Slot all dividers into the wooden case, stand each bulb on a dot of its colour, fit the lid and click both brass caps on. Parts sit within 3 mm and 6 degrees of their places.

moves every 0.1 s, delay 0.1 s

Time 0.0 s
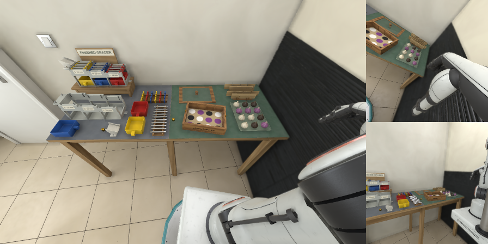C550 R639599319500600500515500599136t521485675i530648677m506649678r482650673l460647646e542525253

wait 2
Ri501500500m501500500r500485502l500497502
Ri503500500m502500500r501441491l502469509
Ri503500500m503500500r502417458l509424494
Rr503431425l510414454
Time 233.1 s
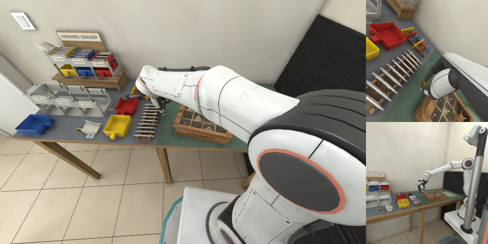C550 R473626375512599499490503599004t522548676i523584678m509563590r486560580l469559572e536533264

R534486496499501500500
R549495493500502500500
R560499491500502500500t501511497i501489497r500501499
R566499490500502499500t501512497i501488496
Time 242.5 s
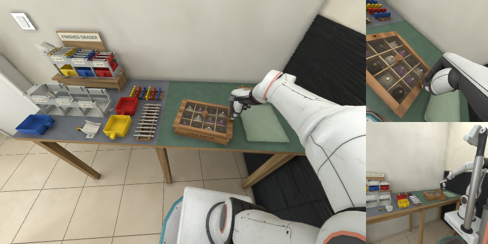C550 R561628365500600497498503600000t521558677i524573678m509562595r486559584l470558576e538533239

R500510498t501506498i501495498m500500501r500500501l500499501
R500512498t501505499i501496499m500500504r500499504l501499503
R500513498t501509498i501493498m500500505r500499504l501499504
R500514498t501509498m500500503l501499502
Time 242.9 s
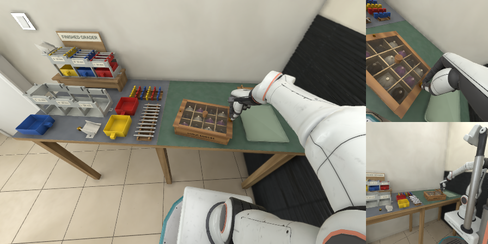C550 R561629365500600498498502600000t521556677i524572678m509562598r486558587l470557579e538533239

R500516498t501506498i500499499m500500502r500500502l501500502
R500517498t501505499i499500500m500500503r500500503l500500502
Rt501510497i501494498r500500502
R500515497t501511497i501492498m500500501
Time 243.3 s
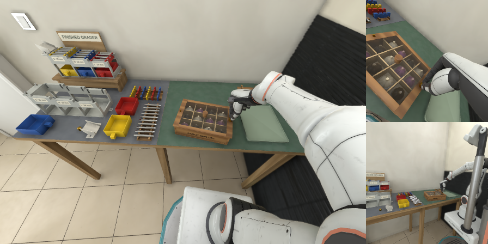C550 R561629365500600498498502600000t521555678i524571678m509562601r486558590l469556581e538533240

R500511497t501512496i501492497m500500498r500500498l501500499
R500507497t501513496i501491497m500500497l501500498
R500504498t501504499i500503501m500499500r499500500l501500500
R500502498t501511497i501494498m500500501r500500501
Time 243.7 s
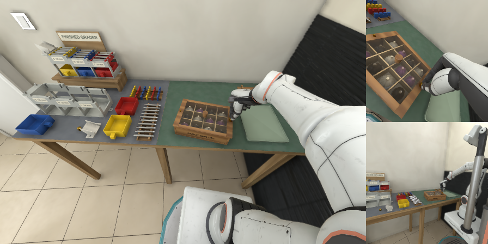C550 R561629365500600497498503600000t520555677i524572678m509562599r486558589l470556580e538533239

Rt501506499i500501500
Ri500499500m500500501
R500502499t501511497i501492498
hold
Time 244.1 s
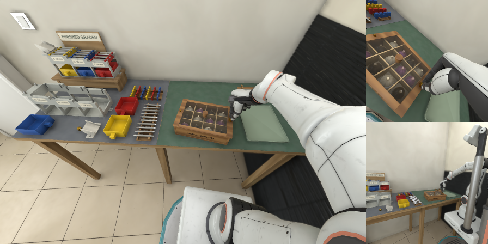C550 R561628364500600497498503600000t520556678i524572678m509562601r486558590l470556581e538533239

R501501499t501510497i501493498
R501497499t501504498i500500499m500500502r500500502l500499501
R500495499t501501499i499504500m500500504r500500503l500500502
Rt501493499i499508499l500500503
Rt501487500i499512499r500499502l500500502
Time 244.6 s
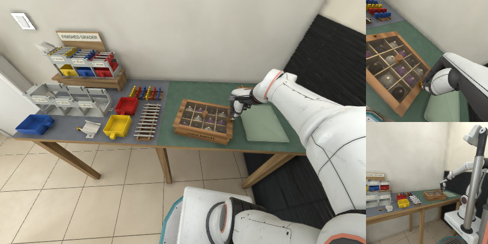C550 R561627364500600496498504600000t520557677i523576678m509561604r486558592l470556583e538534238

Rt501483500i498517501r500499502
Rt500484500i498517501
Rt500490500
hold
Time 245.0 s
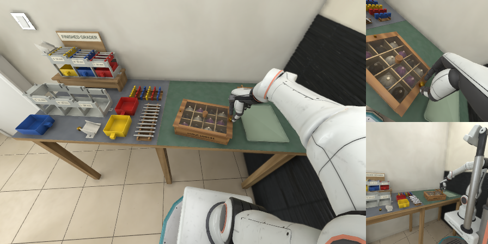C550 R561627364500600496498504600019t521538677i521594678m509562605r486557594l469556584e538533238

Ri500502500
hold
hold
R500502500500500498500
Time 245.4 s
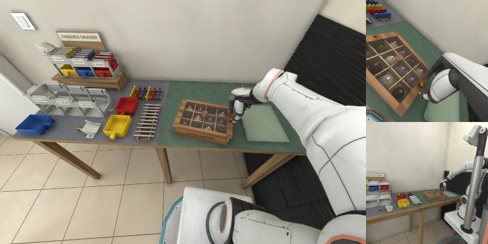C550 R561627364500600496498504600023t521535677i521597678m509562605r486557594l469556584e538534238

R499507500500500495500
R498510500501500493500
R497511500501500492500
R497508500501500493500
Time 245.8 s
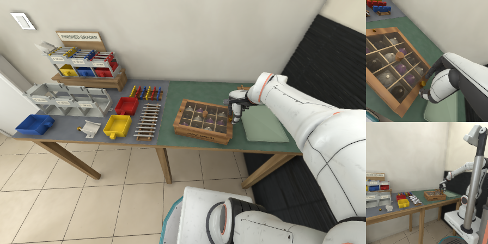C550 R561631364509600497498503600023t521535677i521597678m509562605r486557594l469556584e539534237

hold
R500500500
hold
Rt500506500i500494500
hold
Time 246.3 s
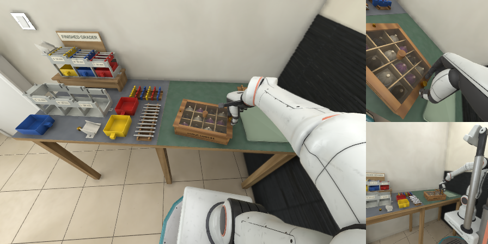C550 R560632364512599498498503600022t521536677i521596678m509562605r486557594l469556584e539534237

Rt500505500i500493500
Rt500504500i500493500
Rt500504500i500493500
Rt500504500i501493500
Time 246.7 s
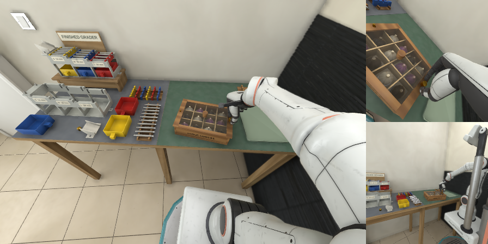C550 R560632364512599498498503600010t521543677i522587679m509562605r486557594l469556584e539534237

Rt500504500i501493500
Rt500504500i501493500
Rt500501500i500498499
Rt500504499i501493498r500500499
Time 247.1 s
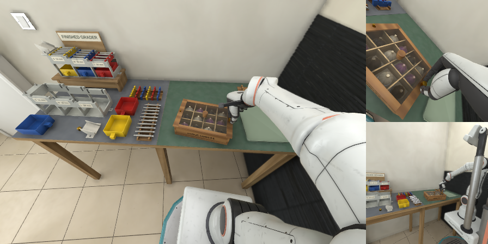C550 R560632364512599498498503600006t521545677i522583680m509562605r486557594l469556584e539534237

Rt501508497i502489496m500500496r500500496l501500497
Rt501511497i502486496l501501496
Rm500500495r500500496
Rm500500495r500500496l501501496
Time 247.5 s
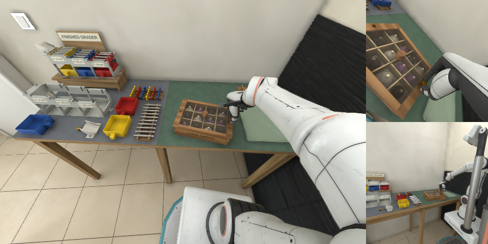C550 R560632364512599498498503600004t522546676i522582679m509562601r486557590l470557581e539534237

Rr499500496
Rm500500496r499500496l500501497
Rm500500496r500501496l500501497
hold
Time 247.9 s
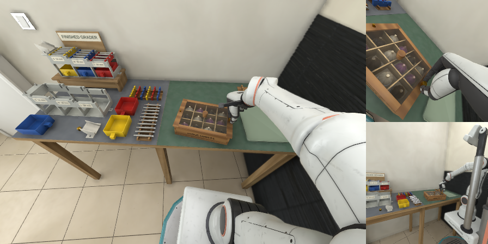C550 R560632364512599498498503600005t522546676i522582679m509562596r486557585l470558577e539534237

R500498499m500500496r500501496l500501497
Rm500500496l500501497
hold
Rm500501497r499502498
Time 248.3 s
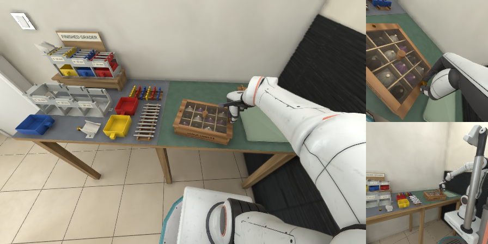C550 R560632364512599498498503600005t522547676i522583679m509562591r486558581l469559573e539534237

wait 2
Rt500505499i501493498
Rt500501500i500499500m500499501r500499501
Rt500499500i500501500
Rt500498500i500501500
Rt500498500i500502500
Rt500497500i499502500
Rt500492500i499511499m500498504r500499503l500499502
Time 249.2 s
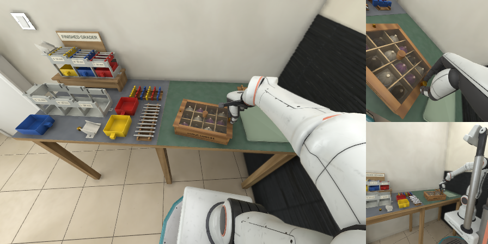C550 R560632364512599497498503600009t521544677i522586679m510563591r486558581l469559573e539534237

Rt500489500i499515499m499499510r500499509l501497508
Rt500492500i500510499r500499508l500499506
Rt500498500m500500505r500500504l500499503
Rm500500503r500500503l500500502
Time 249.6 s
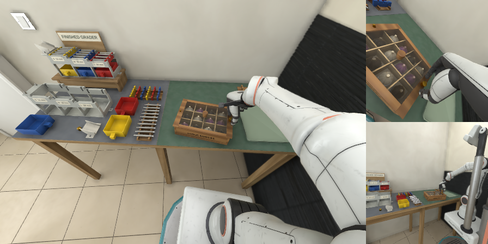C550 R560632364512599497498503600025t521534677i522599678m509561600r486557589l469557579e539534237

Rm500500503r500500503
R501496500m500500503r500500503l501500502
R501489500m500500503r500500503l501500502
R499481499m500501503l501500502
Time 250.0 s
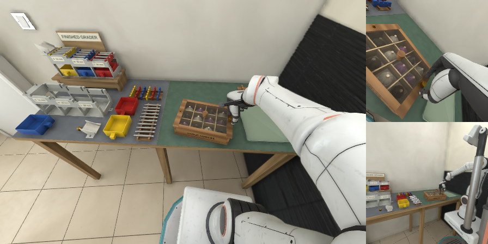C550 R560630364512599498498503600023t521535677i522598678m509561603r486557592l469556582e539534236

R497476499l500500502
R488478499l500499502
R474487499
R458495498500499499500l501499501
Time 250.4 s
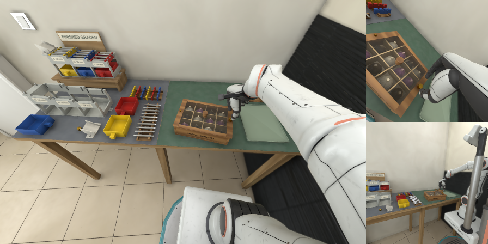C550 R554621364512599498498502600024t521535677i522598678m509562605r486557594l469556584e540535232

R445500498500499498500
R436500497500499499500
R433500497500498499500
R431500497
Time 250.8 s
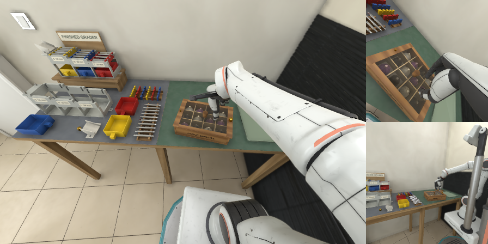C550 R529621363516599498497502600024t521535677i522598678m509562605r486557594l470555585e548535232

R431500497499499500500
R431500497499499500500
R432501497499499500500
R430501497500499500500
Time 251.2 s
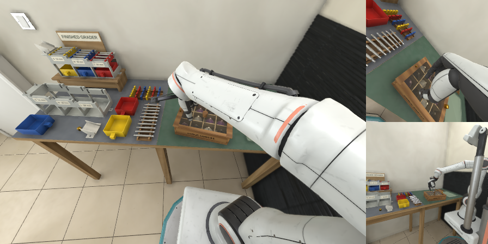C550 R499621361519598498496503600024t521535677i522598678m509562605r486557594l470555585e549533245

R433500497500498500500
R432500496499498500500
R431500497
R431500497499499500500
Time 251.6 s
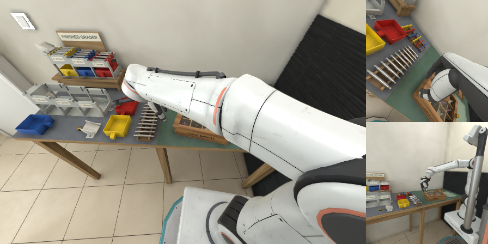C550 R469621360521598499494503600024t521535677i522598678m509562605r486557594l470555585e537532260

R433500497
R433500497500498500500
R434500497500498500500
R434500497500499500500
